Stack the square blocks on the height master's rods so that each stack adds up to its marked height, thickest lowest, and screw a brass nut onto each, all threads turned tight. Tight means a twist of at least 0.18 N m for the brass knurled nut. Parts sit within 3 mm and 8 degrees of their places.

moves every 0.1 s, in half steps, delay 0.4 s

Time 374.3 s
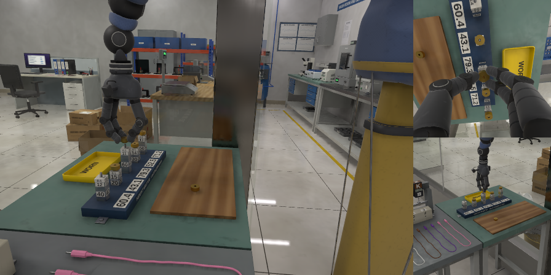C518 R441556430500600500404500527012t500483675i515517677m485517677e499392373

R504502500
hold
hold
hold
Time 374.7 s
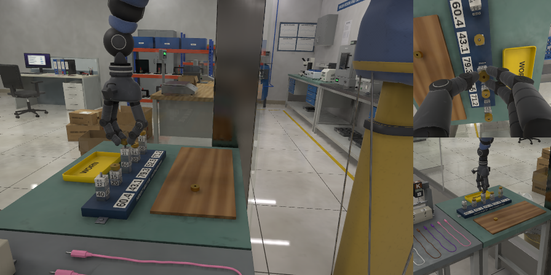C518 R441558430500600500404500527012t500483675i515517677m485517677e499393373

R502498502
R502500502
R502502500
R502502500500504500500
R502500500500528500500
R500496500500554500500
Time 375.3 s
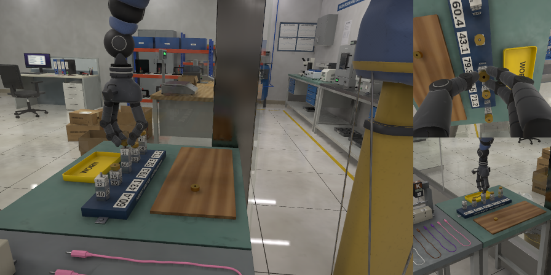C518 R441558430500600500404500527012t500483675i515517677m485517677e499394373

R500496500500578500500
R500496500498594500500
R500496500498600500500
R498496500500602500500
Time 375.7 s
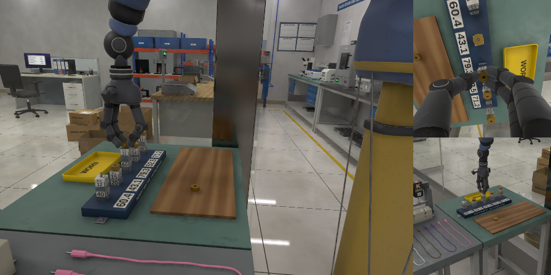C518 R441559430500600500406500535012t500482676i515517677m485517677e498394374

R498496500500602500500
R500496502500600502500
R498496502500600500500
R498496502500602500500
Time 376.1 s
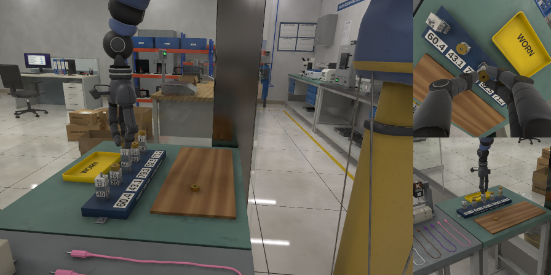C518 R440559429500600500447501585012t500482676i515517677m485517677e498391378

R500496502500602500500
R500496504500600500500
R500496504500600500500
R500496504500604500500
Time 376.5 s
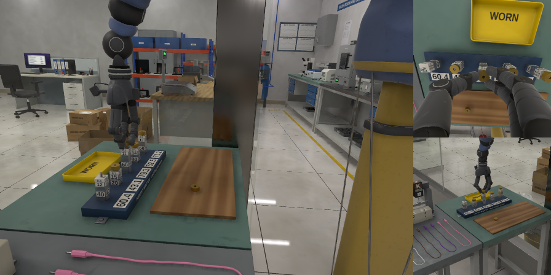C518 R440559429500600500520500598012t500482676i515517677m485517677e498387384

R502496504500606500500
R502496504500606500500
R503496506500604500500
R503496506500606500500
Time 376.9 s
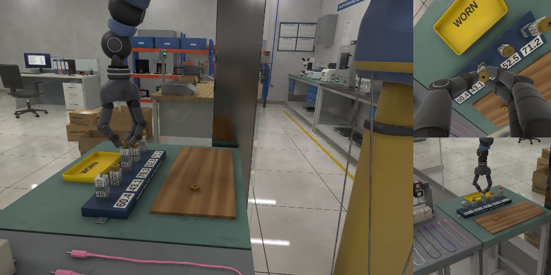C518 R439559429500600500582500558012t500482676i515517677m485517677e498384390

R504496504502606500500
R506496504502606500500
R506496504500606500500
R506496504500608500500
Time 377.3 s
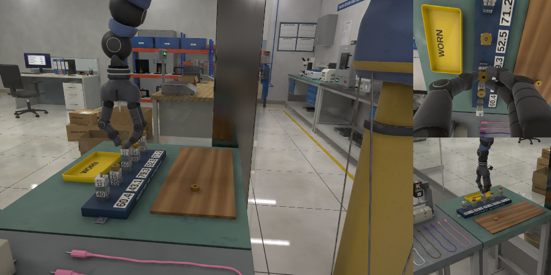C518 R439560430500600499596500473012t500482676i515517677m485517677e499380401

R506496504500610500500
R506496502500610500500
R508496503500610500500
R506496502500612500500
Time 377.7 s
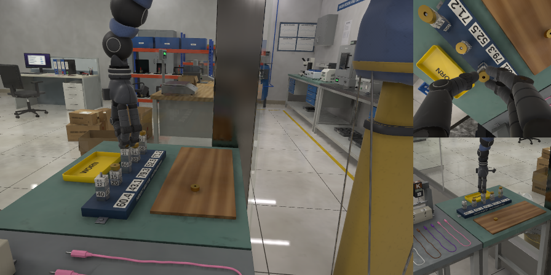C518 R440560430500600500557500418012t500482676i515517677m485517677e499378409

R506496502500612500500m500490497
R506496502500600500500e500518546
R504496502500582500500
R504496502502552500500
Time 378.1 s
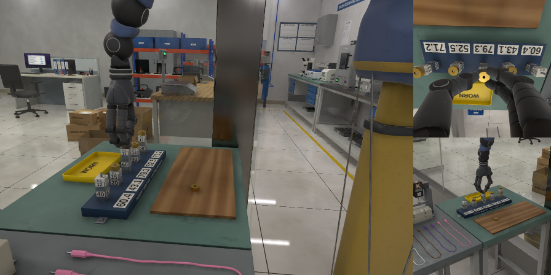C518 R440560431500600500478500402012t500483675i515517677m485517677e501376422

R504496502502522500500
hold
hold
Rt500507498i500492498m500494498
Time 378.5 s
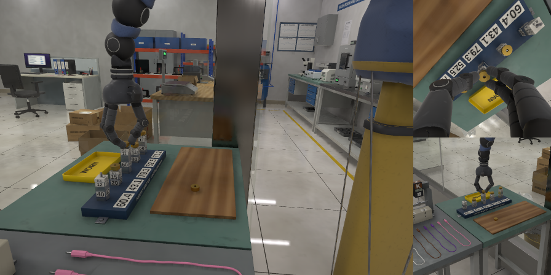C518 R441560430500600499416500446012t500483675i515518677m485517677e503376435

Rt500502499i500498499m500498499
Rt500499500i500501500m500501500
R502496504t500498500i500502500m500502500
Rt500496500i500503500m500503500
Rt500496500i500503500m500503500
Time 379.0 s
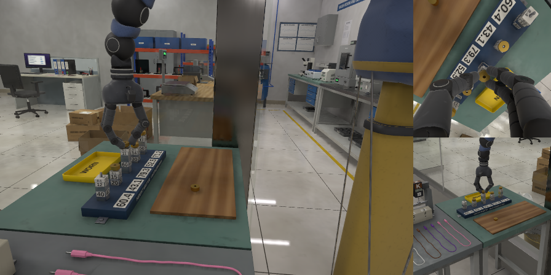C518 R441560430500600500413500451012t500483676i515518678m485517678e503376435

hold
Ri500501499
R502496500500494500500
R502494500500470500500
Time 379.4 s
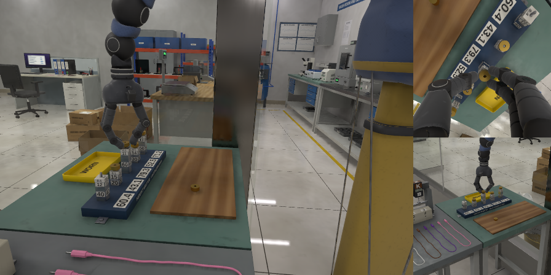C518 R441559431500600500413500451019t500480676i515522678m485520678e503376435

R500492500500440500500
R500494500500414500500
R500496498500398500500i500499500
R500498498500390500500i500498500
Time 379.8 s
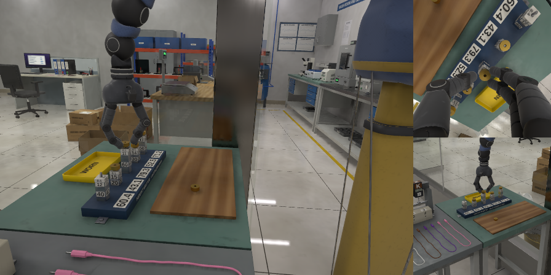C518 R441559431500600500415500447023t500478676i515524677m485522678e503376435

R500498498500388500500
R500498498500388500500t500498500m500501500
R500496498500390502500
R500496498500392502500m500501500
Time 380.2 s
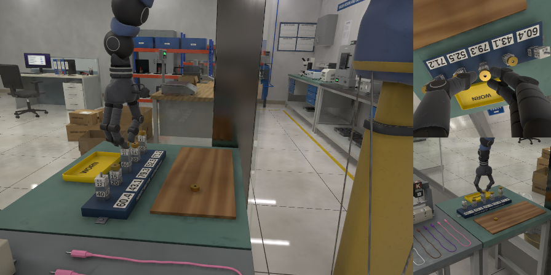C518 R440559431500600500466500406023t500478676i515524677m485522678e501375425

R498496496500394500500i500501501
R500498498500394500500t500499501
R500498498500394500500
R500496496500394502500
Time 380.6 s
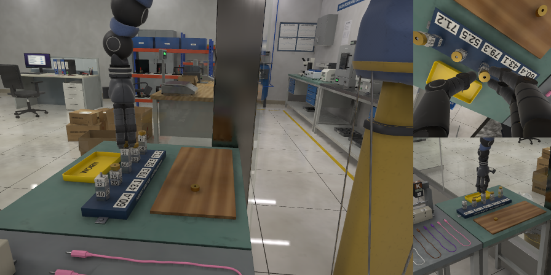C518 R440559431500600500547500412024t500476676i515523677m485523678e500376412

R502496496500394502500t500499500
R504498496500396500500
R502496498500396500500
R502496498500396500500
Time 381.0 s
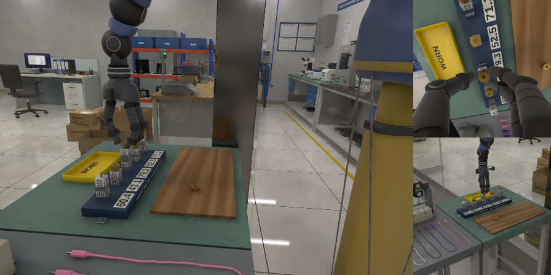C518 R439559430500600500596500472026t500475677i515524678m485523678e499379401

R504498498500396500500
R504498498500398500500m500501500
R504496498500400500500
R506496501500400500500
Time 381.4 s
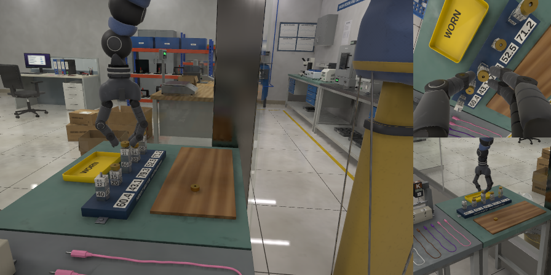C518 R439559430500600500588500548027t500474676i515524678m485523678e498383392

R506496501500400500500
R506496501500398500500
R504498502500398500500
R506498502500400500500
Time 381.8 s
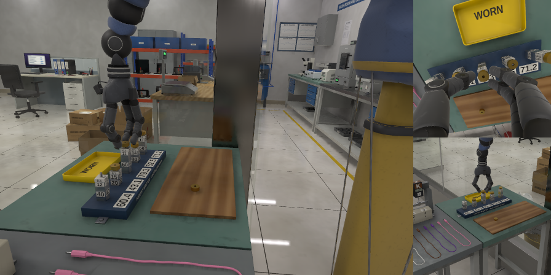C518 R440559429500600500531500595027t500474676i515524678m485524678e498386384

R504498504500400500500
R504498502500400500500
R504498502500408500500
R506496502500424500500t500501500i500498500m500498500
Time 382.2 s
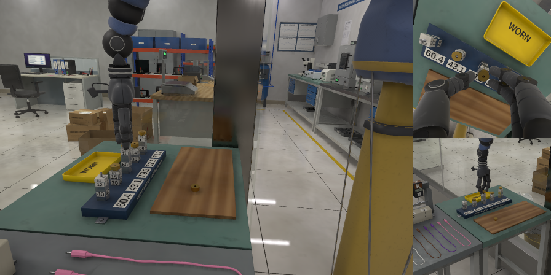C518 R440559429500600501456499590027t500474676i515524678m485524678e499390378

R504496502500452500500t500505500i500494500m500495500
R502498502498480500500
R502498502t500505500i500494500m500495500
Rt500505500i500494500m500495500
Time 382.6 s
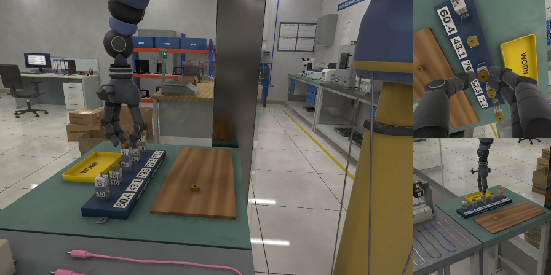C518 R441559430500600501409500540027t500474676i515524678m485524678e499393374

Rt500505500i500500499m500495500
Rt500499500i500500499m500495500
Rt500503498i500495498m500497498
Rt500508496i500490497m500494497
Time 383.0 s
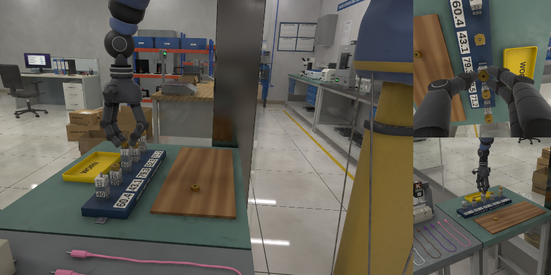C518 R441559430500600500403500526017t500480676i515519679m485519678e499395373

Rt500510496i500489497m500493497
hold
R502496500500520500500
R502496500500548500500i500491497
R502496500500572500500
R502496500500590500500t500510496
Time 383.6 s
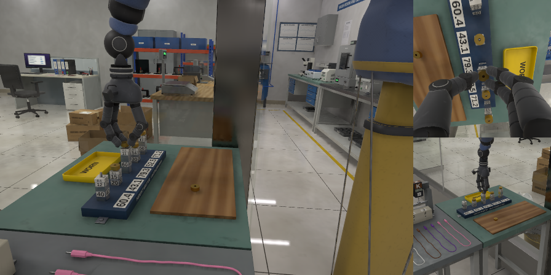C518 R441559430500600500404500527013t500482676i515517678m485516678e499395373

R500496498500600500500t500511496i500490497m500492497
R500496498500602500500t500513495i500489496m500491496
R500496500500600500500
R500496500500600500500m500491497
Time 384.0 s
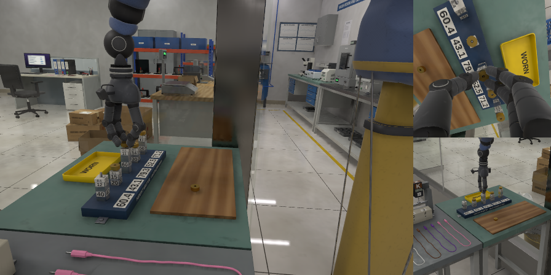C518 R441559430500600500417500555012t500482676i515517678m485516678e498393375

R498496502500600500500
R498496502500602500500
R498496502500602502500
R500498502500600502500
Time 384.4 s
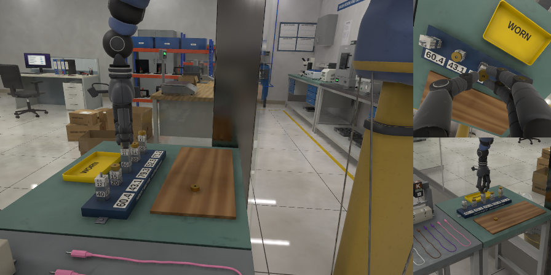C518 R440559429500600500477500597011t500482676i515516678m485515677e498389379

R500498504500600500500
R500496504500604500500
R500498504500606500500
R502498504500606500500
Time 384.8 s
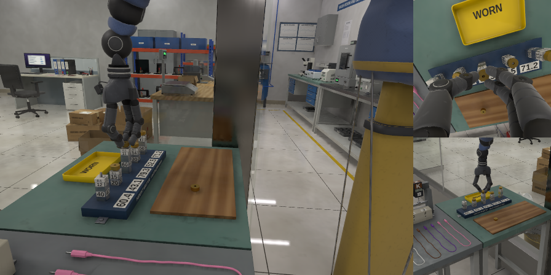C518 R440559429500600500550500587011t500482676i515516678m485516678e498386385

R501496506500604500500
R501498506500604500500
R503498506500606500500
R503496506500606500500
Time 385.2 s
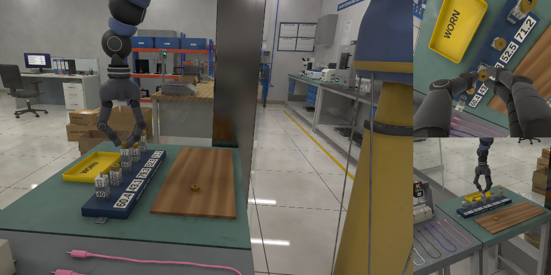C518 R439559430500600500596500527011t500482676i515516678m485516678e498382392

R503496506500606500500
R506496504500608500500
R506496504500610500500
R506498504500610500500
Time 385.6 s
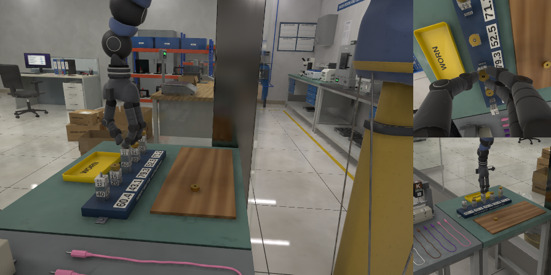C518 R439559430500600500587500451011t500483676i515516678m485516678e499379401

R506496504500610500500
R508496505500610500500
R506496502500612498500
R506496502500606498500
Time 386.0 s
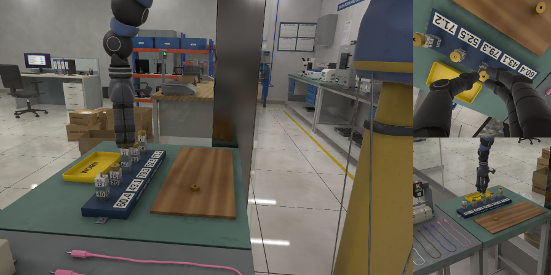C518 R440559430500600500525500403011t500483676i515517678m485516678e500376413

R506496502502588500500
R504496504502562500500
R504496504500530500500t500510496i500487495m500489495
hold
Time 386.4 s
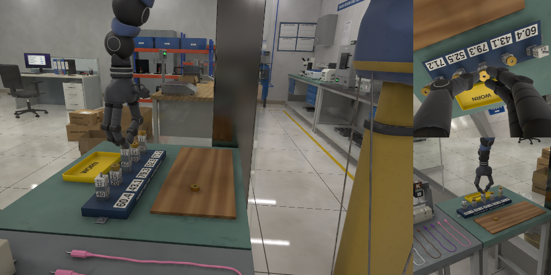C518 R440559430500600499446499416011t500484676i515517678m485517678e502375427

R502496504502500500500
R504496504502500500500
hold
Rt500506498i500492498m500494498
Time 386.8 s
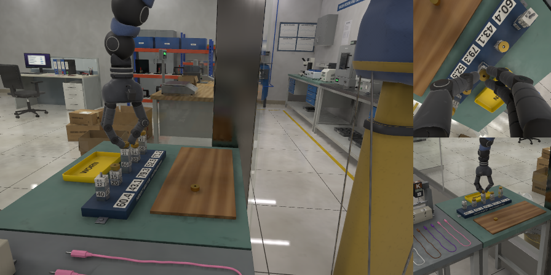C518 R441559430500600499413500450011t500484676i515518678m485516678e503376436

Rt500501500i500498500m500499500
Rt500499500i500501500m500501500
Rt500497500i500502500m500502500
R502498504t500496499i500503499m500502499
Rt500494500i500504499m500504499
Rt500495501i500504499m500505500
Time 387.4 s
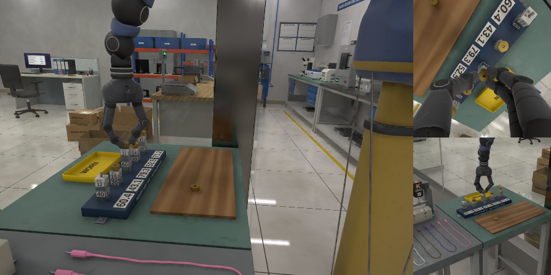C518 R441559430500600500413500451012t500483676i515518679m485517678e503376436

Rt500496501
R502496500500488500500
R502496500500464500500
R500496500500436500500t500499500i500499500
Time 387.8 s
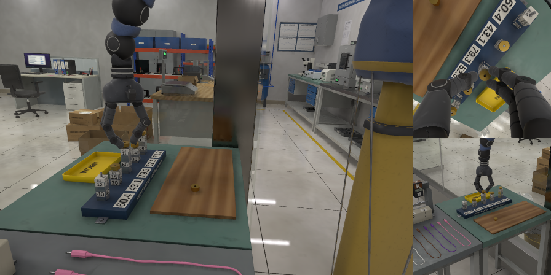C518 R441559431500600500413500451020t500479675i515523679m485520677e503376436

R500496498500410500500i500498500
R500498498500394500500
R500498498500390502500e484518424
R500498498500388502500
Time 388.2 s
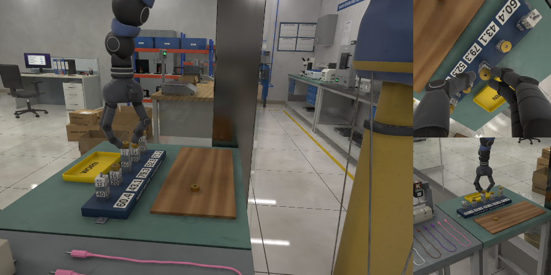C518 R441559431500600500419500441027t500475676i515526678m485524678e503376434

R500496498502388500500
R498496498500390500500
R498498498500392500500
R500498498500394500500
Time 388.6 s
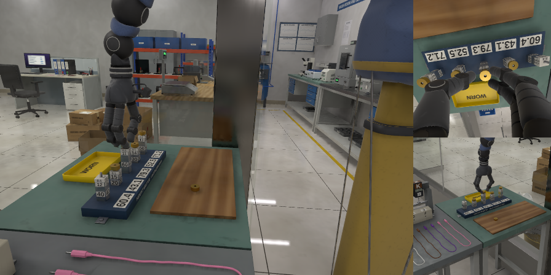C518 R440559431500600500480500402027t500475676i515524678m485524678e501376420

R500498498500396500500
R500496496500394502500
R500496496500394502500
R502496496500394500500
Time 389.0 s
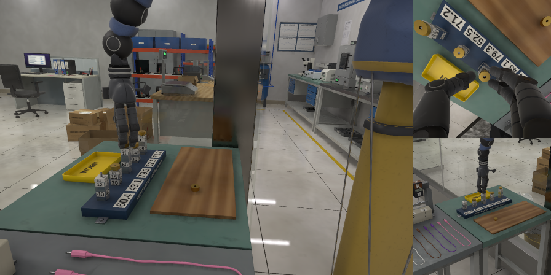C518 R439559431500600500559500419027t500475676i515524678m485524678e499378407

R502496498500394500500
R502498498500396500500
R504498498500396500500
R506498499500398500500
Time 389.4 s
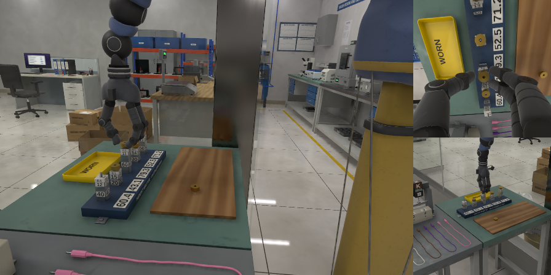C518 R439559430500600500599500485027t500475676i515524678m485524678e499381397

R506496499500400500500
R504496500500400500500
R504496500500398500500
R504498500500398500500
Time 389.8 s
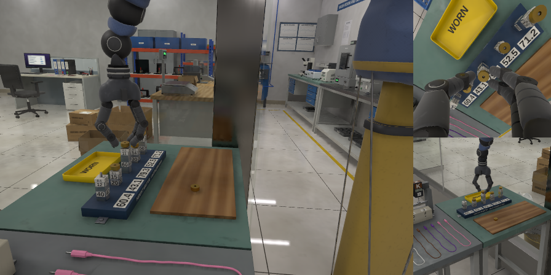C518 R439559430500600500580500560027t500475676i515524678m485524678e498384389

R506498501500400500500
R506498502500400500500
R506496502500400500500
R504496502500398500500
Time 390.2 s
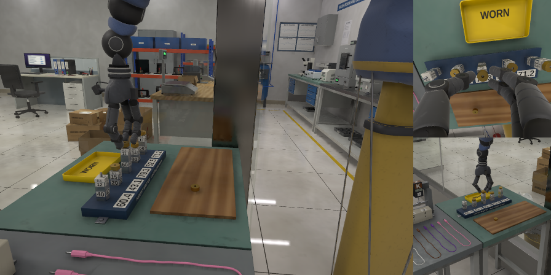C518 R440559429500600501508499600027t500475676i515524678m485524678e498388380

R504498504500400500500
R504498504500412500500
R504498502500430500500t500503500i500496500m500497500
R504498502500458500500t500505500i500495500m500495500
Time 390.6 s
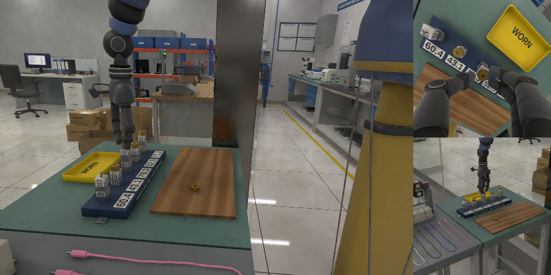C518 R440559430500600501445499584027t500475676i515524678m485524678e499391376

Ri500495500
R502496500t500505500i500495500m500495500
Rt500504500i500499500m500495500
Rt500505500m500495500
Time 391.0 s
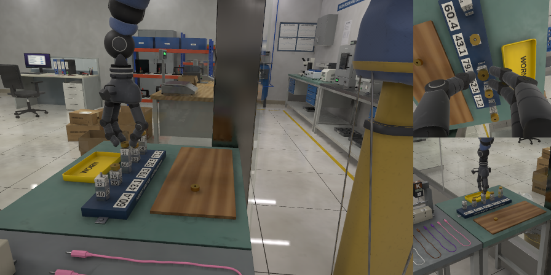C518 R441559430500600501406499533026t500475676i515523678m485524678e499395373

Rt500499500m500495500
Rt500504498i500495498m500498499
Rt500508496i500491497m500495497
Rt500510496i500491497m500494497
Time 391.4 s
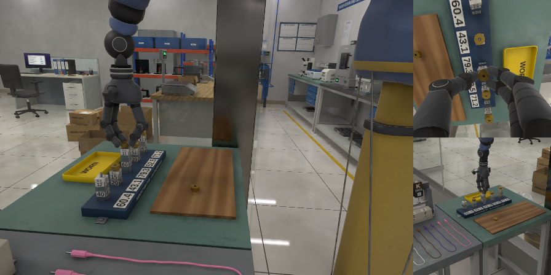C518 R441559430500600500404500527016t500481677i515519679m485518678e499395372

R502496502500502500500
R502496500500524500500
R502496500498552500500t500509497m500494498
R500496500498578500500
R500496500500592500500t500511496i500491497m500493497
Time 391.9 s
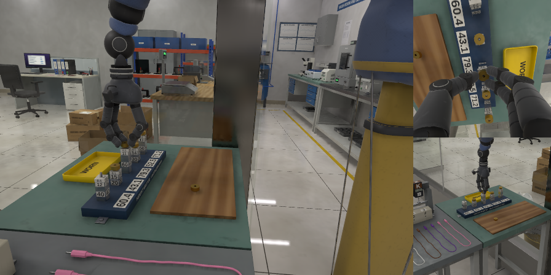C518 R441559430500600500404500527012t500482676i515518678m485516677e499395372

R500496500500600500500t500513495i500490497m500492497
R500496500500600500500
R498496500500600500500
R498498502500602500500
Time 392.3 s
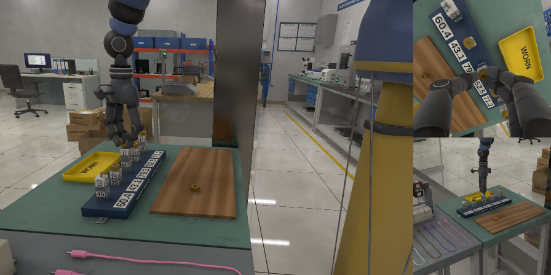C518 R441559430500600500424500565012t500482676i515517678m485516677e498393375

R498498502500602500500
R498498502500602500500
R498498504500600502500
R500496504500600502500
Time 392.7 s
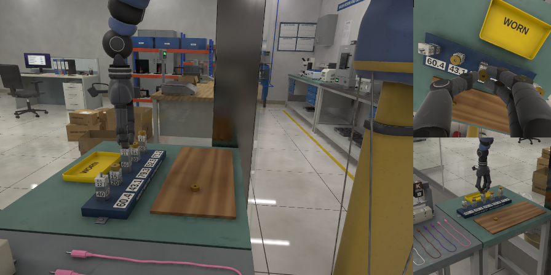C518 R440559429500600500499500600011t500482676i515517678m485515677e498389381

R500496504500602500500
R499498506500604500500
R499498506500606500500
R501498506500606500500
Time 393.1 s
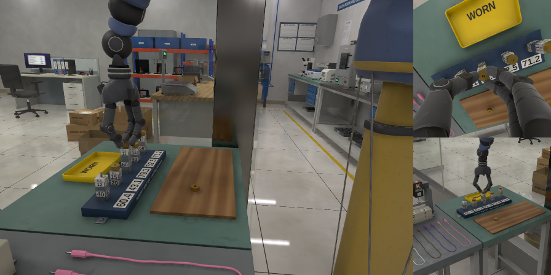C518 R440559429500600500560500580011t500483676i515517678m485515677e498386385

R501498506500606500500
R503498508500606500500
R503496508500606500500
R503496506500606498500
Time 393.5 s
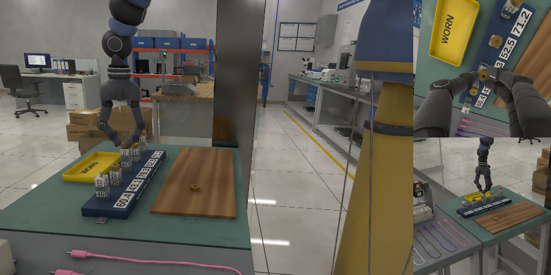C518 R439559430500600499599500514011t500483676i515517678m485515677e498383392

R505498506500606498500
R505498506500606500500
R507496507502608500500
R508496505502610500500
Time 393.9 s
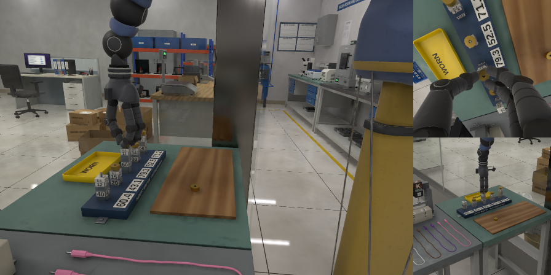C518 R439559430500600499573500432011t500483676i515517678m485516677e499379404

R508498505500612500500
R508498505500612500500
R508496503500612500500t500510496i500488496m500490497
R506496502500602500500
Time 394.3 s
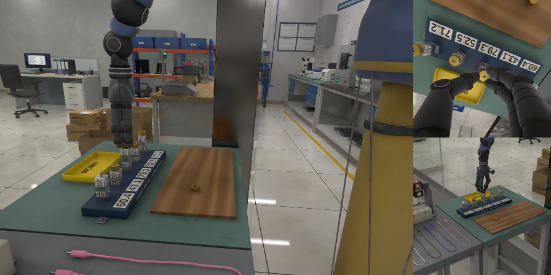C518 R440559431500600500512500401011t500484676i515518678m485517678e500377412

R504498502500584498500
R504498502500556498500
R504498504502524500500
R504498504502506500500
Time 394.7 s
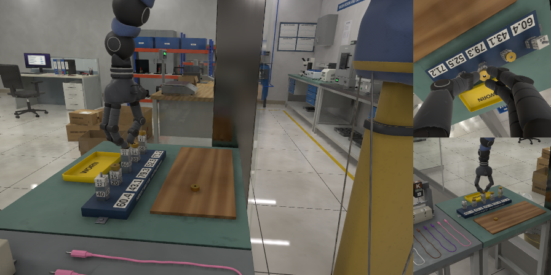C518 R441559431500600500434499424011t500484676i515518679m485517678e502375426

hold
hold
Rt500505498i500494498m500495498
Rt500501500i500499500m500499500
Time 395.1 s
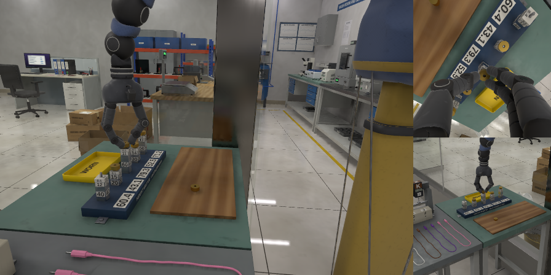C518 R441559430500600500413500451011t500484676i515519679m485516678e503376434

Rt500498500i500501500m500501500
Rt500497500i500502500m500503500
R502498504t500496500i500503500m500503500
Rt500494500i500504499m500506500
Rt500494500i500503499
